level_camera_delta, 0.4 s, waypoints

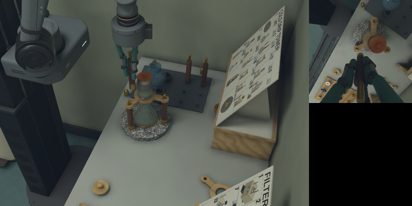R -75 783 907, 1 100 0, 52 0 85, 21. Camera 1852, 0 72 70, 100 0 0

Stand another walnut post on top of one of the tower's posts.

R485545498501501500492
